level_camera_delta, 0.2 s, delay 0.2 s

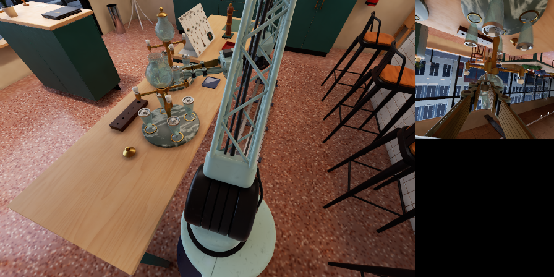R -90 424 729, -98 11 -18, 18 0 -98, 22. Base. Camera 727, 0 78 62, 100 0 0

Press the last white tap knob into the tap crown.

R500510500500500499488 B500500500
